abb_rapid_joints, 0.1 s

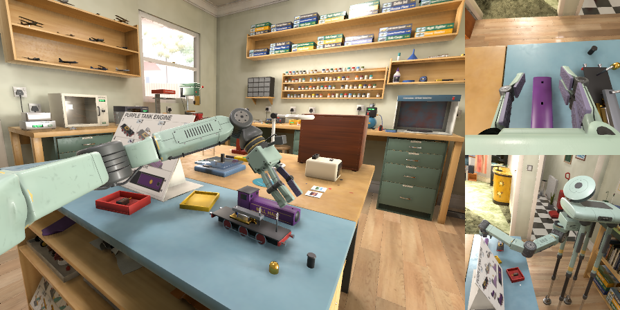R joints -42 86 74 76 60 81 59, 820 -114 75, -4 -71 -71, -100 6 0, 64. Torso joints 539. Base. Camera 258 -315 294, 80 56 -20, 57 -82 2
MoveAbsJ [-42.1,85.9,73.5,76.1,59.5,81.3,58.8], vmax, fine, tool0;
g_MoveTo 63.6;
Set_torso [538.7];
Set_base [0.0,0.0,0.0];

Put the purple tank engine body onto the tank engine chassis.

MoveAbsJ [-42.3,84.9,74.1,76.3,60.1,80.9,59.5], vmax, fine, tool0;
